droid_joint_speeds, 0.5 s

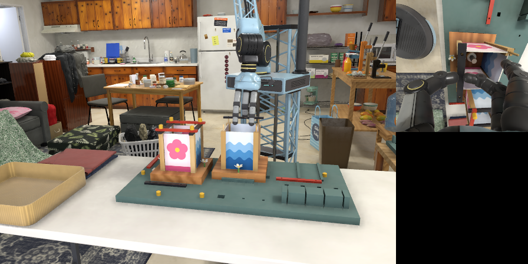R joints -11 28 22 121 -24 30 23, 558 271 233, 8 1 -100, 88 46 8, 8, tips 0 -19 158, 30 94 176, 0 12 161, -30 94 176. Torso joints 607. Base. Camera 1642 988 542, -71 -64 -27, -66 75 -3

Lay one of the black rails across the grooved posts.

[-0.01, 0.01, -0.01, 0.00, -0.01, -0.01, 0.01, 1.00, 0.000, 0.000, 0.000, 0.000, 0.000, 0.000, 0.000, 0.000, 0.000, 0.000, 0.000, 0.000, 0.000, 0.000, 0.000, 0.000]
